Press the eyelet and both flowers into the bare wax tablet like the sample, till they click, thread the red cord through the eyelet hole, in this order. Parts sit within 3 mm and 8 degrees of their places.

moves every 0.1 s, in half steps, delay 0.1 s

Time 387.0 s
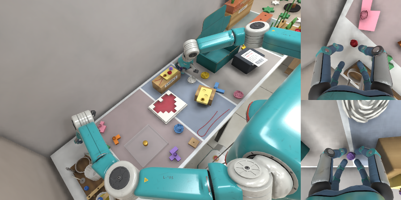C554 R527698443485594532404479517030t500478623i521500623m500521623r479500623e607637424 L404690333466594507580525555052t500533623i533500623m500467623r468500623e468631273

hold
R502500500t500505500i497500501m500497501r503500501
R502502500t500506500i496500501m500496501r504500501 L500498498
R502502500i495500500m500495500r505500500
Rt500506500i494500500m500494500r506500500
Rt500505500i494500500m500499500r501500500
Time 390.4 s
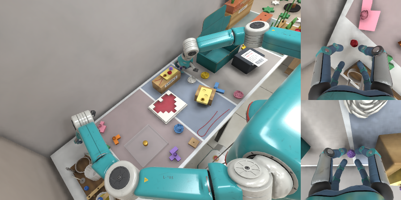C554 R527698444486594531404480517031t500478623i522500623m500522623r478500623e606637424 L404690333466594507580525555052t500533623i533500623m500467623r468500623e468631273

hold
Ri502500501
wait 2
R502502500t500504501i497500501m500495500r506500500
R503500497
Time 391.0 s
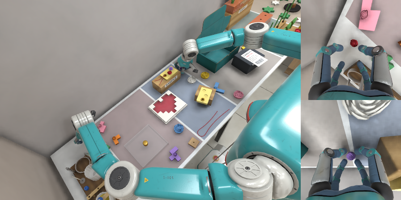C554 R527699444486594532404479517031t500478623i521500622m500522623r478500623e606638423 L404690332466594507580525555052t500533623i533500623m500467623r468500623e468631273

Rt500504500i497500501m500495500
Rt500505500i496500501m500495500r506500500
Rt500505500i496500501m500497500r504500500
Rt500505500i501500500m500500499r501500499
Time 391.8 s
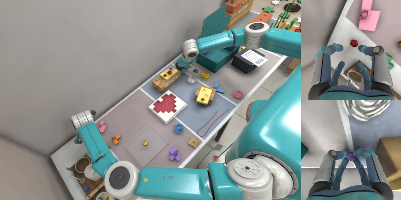C554 R527699444486594532404479517019t500485623i516500623m500517623r484500623e606638423 L404690333466594507580525555052t500533623i533500623m500467623r468500623e468631273

Ri488500494
hold
hold
R502488500
R500470498
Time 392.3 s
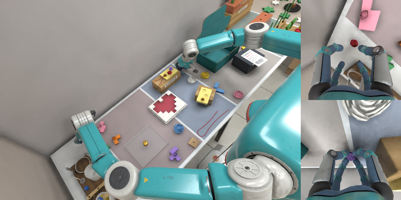C554 R527699444486594532404479517015t500487622i513500622m500515622r486500623e606638424 L404690332466594507580525555052t500533623i533500623m500467623r468500623e468631273

R492444491497496505500
R484422485495492507500t500501500i497500499m500498499r504500498e504460511
R483406477491486508500i497500499m500498499r504500498e503454512
R484420475493486508500t500498503i503500504m500503504r498500504e506464509
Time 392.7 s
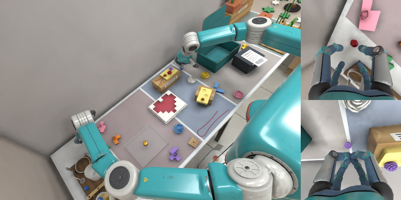C554 R524686442481594528404476513003t500491620i508500619m500508619r493500619e607633425 L404690333466594507580525555052t500533623i533500623m500467623r468500623e468631273

R493460485497492505500t500499503i502500504m500503504
Rt500500502i501500503m500502503r500500503
Rt500503501i497500501m500498501r504500501
Rt500504500i495500500m500496500r505500500
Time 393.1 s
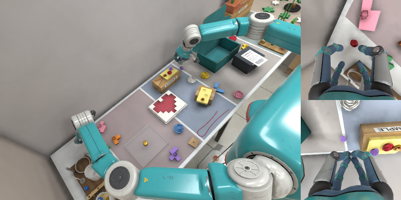C554 R523679439477594525404474509006t500491623i510500623m500510623r492500624e608628426 L404690333466594507580525555052t500533623i533500623m500467623r468500623e468631273

R502496498t500505500i495500500m500496500r506500499
Rt500505500i494500500m500495500r505500499
Rt500505499m500494500e500502500 Le500504498
R502494500t500503499i496500498m500497499r505500498e500506502 L502496498e498508498
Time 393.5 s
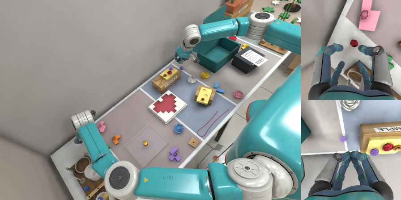C554 R523679439477594525404474509003t500492625i508500625m500509624r493500625e608628426 L404690333466594507580525555052t500533623i533500623m500467623r468500623e468631273

R502494500t500507496i491500495m500492496r510500495e501510504 L502494500e497510497
Ri490500495e499514504 Le497514497
Re499516504 Le497518495
Rt500507497e499516504 Le497518495
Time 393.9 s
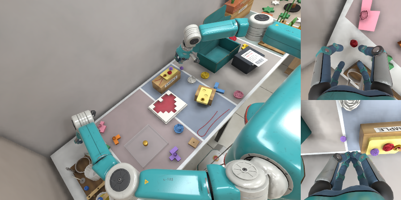C554 R523678439477594525404474509001t500493624i507500625m500508624r494500625e608631427 L404690333466594507579525555052t500533623i533500623m500467623r468500623e467634272

Re499520504 L502496498e497520495
Rt500506497i492500495r509500495e498520502 Le497520497
R502498500e498518502 Le497520497
Re497516503 Le497520497
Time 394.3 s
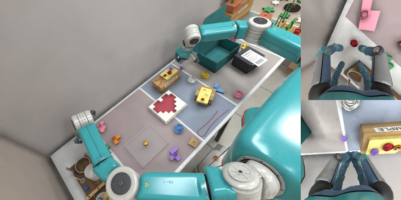C554 R523678439477594525404474509001t500493625i507500624m500508624r494500625e607635428 L403689333466594507579525555052t500533623i533500623m500467623r468500623e467638271

Ri492500496e497520503 Le498522498
Rr508500496e497518503 Le498518498
R500496500m500493496 L502496498
R502500500e498510500 L502500498e498512500
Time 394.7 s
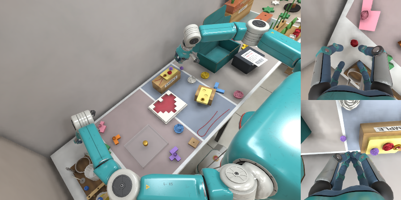C554 R523679439477594525404474509001t500493624i507500625m500508624r494500625e607638429 L404690332466594507579525555052t500533623i533500623m500467623r468500623e466642271

Ri492500496
Rt500505496
Rr507500496 L502498500
Ri493500496
hold
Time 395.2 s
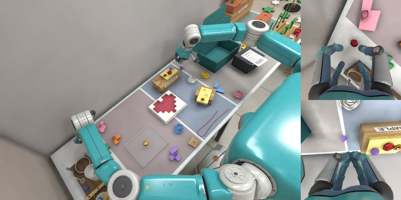C554 R523678439477594525404474509001t500493624i507500624m500508624r494500625e607639429 L404690332466594507579525556052t500533623i533500623m500467623r468500623e466643271

Rr507500496
R502498500500500498500t500503498i495500497m500496497r505500497
R504502501499502496500t500495500i504500499m500504499r496500499
R507504503498502492500t500486499i514500499m500512499r485500499
R507506505496502491500t500484500i517500500m500515500r483500500
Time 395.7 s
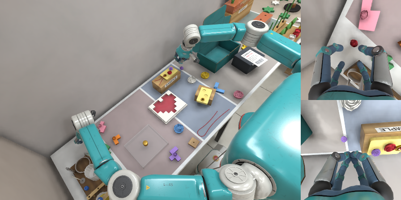C554 R524680440480595524403477510009t500488623i510500623m500511623r490500623e606639428 L404690332466594507579525555052t500533623i533500623m500467623r468500623e466643271

R508514507493502485500t500488500i514500500m500512500r486500500
R510526510491504477500t500495500i508500500
R511534512491506475500i503500500
R508538510491504477500r499500500
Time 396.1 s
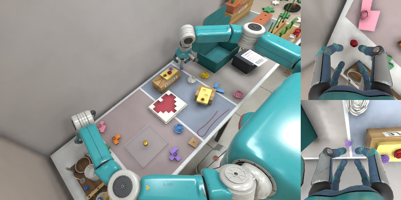C554 R526685442495598518401492514032t500477623i523500623m500522623r477500623e600640424 L404690332466594507579525555052t500533623i533500623m500467623r468500623e466643271

R508540509495502485500
R506540507499502494500
R504538507t500501500i499500500r501500500
R501532504
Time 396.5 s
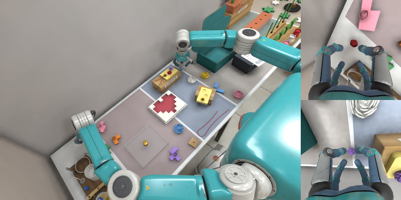C554 R527693444502599516401500516032t500477623i523500623m500523623r477500623e597643422 L404690332466594507579525555052t500533623i533500623m500467623r468500623e466643271

R500526502
R502518502
R502508500
hold
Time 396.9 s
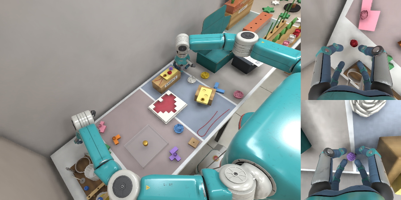C554 R527699444502599516401500515031t500478623i522500623m500523623r478500623e597647421 L404690332466594507579525555052t500533623i533500623m500467623r468500623e466643271

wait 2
R502500500t500505500i495500500m500496500r506500500
R502502500
R502502500i495500500m500496500r506500500
Rt500505500i495500500m500495500r506500499
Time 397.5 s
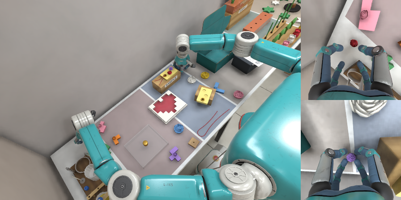C554 R527699444502599516401499515026t500481623i519500623m500520623r481500624e597647421 L404690332466594507579525556052t500533623i533500623m500467623r468500623e466643271

Ri496500500m500495500r506500499
Rt500504500i501500500m500501500r501500499
Rt500501499i498500499m500497498r504500498
Rt500504498i493500497m500492496r509500496
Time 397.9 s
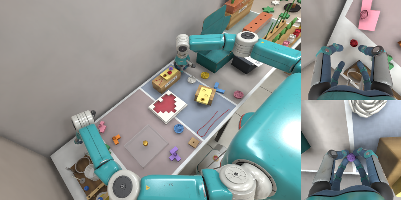C554 R527699444502599516401499515020t500485623i517500623m500519624r483500624e597647421 L404690332466594507579525556052t500533623i533500623m500467623r468500623e466643271

Rt500506496i489500495m500487494r513500494
Rt500506497m500489496r512500495
Ri490500496r511500495
R500492500
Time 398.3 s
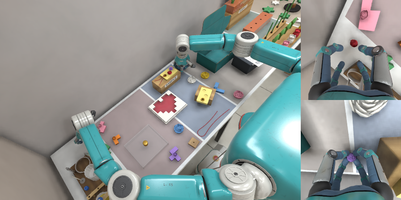C554 R527700444502599516401499515018t500486622i516500622m500518623r484500623e597647421 L404690332466594507579525555052t500533623i533500623m500467623r468500623e466643271

R500480500
R502464498m500489495
R501450494500498502500
R491438479500494510500
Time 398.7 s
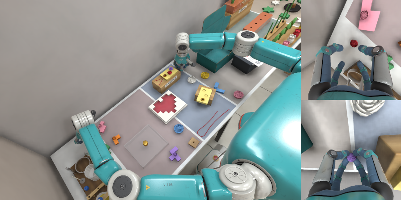C554 R527695444502599516401499515018t500486622i516500623m500518623r484500623e597644422 L404690332466594507579525555052t500533623i533500623m500467623r468500623e466643271

R486432462502488518500
R488432452503480524500e533474528
R490436445503476524500
R495440438505472522500
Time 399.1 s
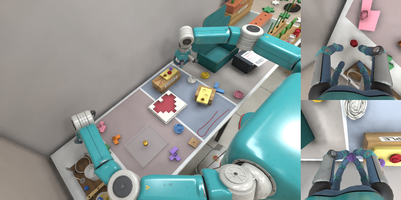C554 R524683437489598517401488506018t500486622i516500623m500518623r484500623e602640425 L404690332466594507579525556052t500533623i533500623m500467623r468500623e466643271

R500442433506468519500
R509452428505466513500
R514460423506466507500
R522470422506466501500
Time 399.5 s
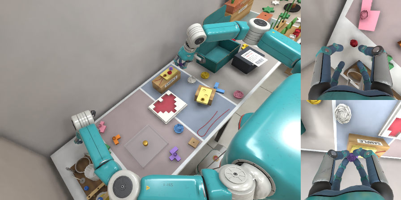C554 R524670421471594515406474479018t500486622i516500623m500518623r484500623e608636429 L404690332466594507579525556052t500533623i533500623m500467623r468500623e466643271

R530476420505464495500
R537488423504466489500
R543500425505468485500
R551512432506470482500e495494497
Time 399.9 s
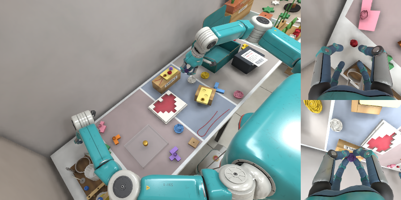C554 R529667406471595512412478457018t500486622i516500623m500518623r484500623e608634429 L404690332466594507579525556052t500533623i533500623m500467623r468500623e466643271

R558522436506472480500i490501495m501489495r511501495e498498498
R564532447504476479500e500504500
R565538458504480479500
R551534473503488485500
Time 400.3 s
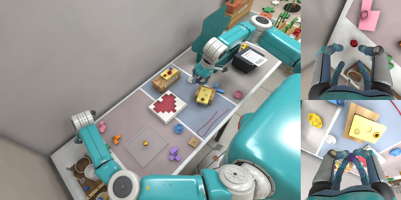C554 R542672392482598511421493439018t500486622i516500623m500518623r484500623e608634429 L404690332466594507579525555052t500533623i533500623m500467623r468500623e466643271

R537526484500496492500
R521512493499500496500
hold
R500498498t500505498i490501495m501489495r511501495
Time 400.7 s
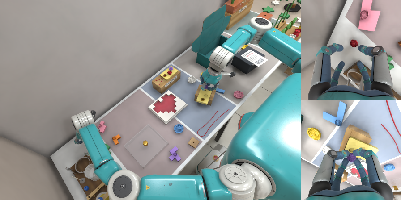C554 R551678388489599512424499434018t500486622i516500623m500518623r484500623e609637430 L404690333466594507579525555052t500533623i533500623m500467623r468500623e466643271

Ri490501495m501489495r511501495
Ri490501495m501489495r511501495
Ri490501495m501489495r511501495
R500506500i490501495m501489495r511501495
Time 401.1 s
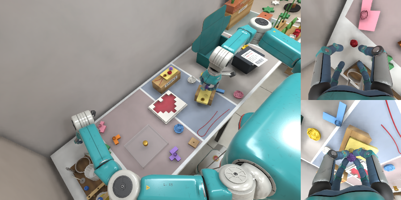C554 R550678388490599511424500435018t500486623i516500623m500518623r484500623e609637430 L404690332466594507579525555052t500533623i533500623m500467623r468500623e466643271

R497520505i490501495m501489495r511501495
R497526507i490501495m501489495r511501495
R498518502i490501495m501489495r511501495
R500508498i490501495m501489495r511501495
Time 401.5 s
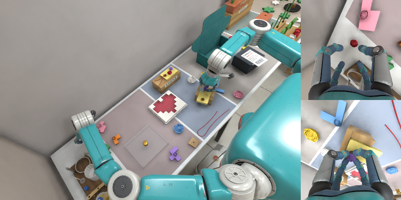C554 R550683389490599511424500435018t500486623i516500622m500518623r484500623e609639430 L404690333466594507579525555052t500533623i533500623m500467623r468500623e466643271

R502504498i490501495m501489495r511501495
R502504500i490501495m501489495r510501495
Ri490501495m501489495r510501495
Ri490501495m501489495r510502495
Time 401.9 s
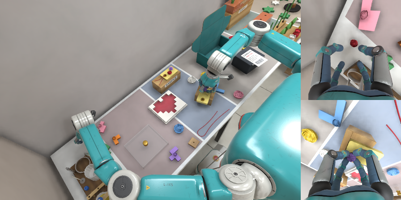C554 R550684389489599511424500435018t500486623i516500622m500518623r484500623e609640430 L404690332466594507579525556052t500533623i533500623m500467623r468500623e466643271

Ri490501495m501489495r511502495
Ri490502495m501489495r511502495
Rt500502499i495501498m501494498r505501498
Rt500499500i499500500m500499500r501500500
R502496498t500498500i501500500m500502500r498500500
Rt500497500i503500500m500503500r497500500
hold
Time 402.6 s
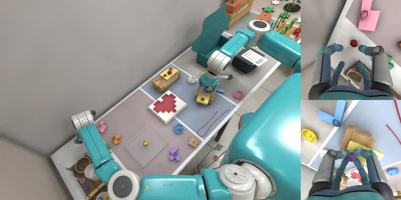C554 R550684389489599512424500435022t500484623i517500623m500519623r483500624e609640430 L404690332466594507579525556052t500533623i533500623m500467623r468500623e466643271

hold
Rt500498500r498500500
Ri501500500m500499500
Rt500498500
R502494500
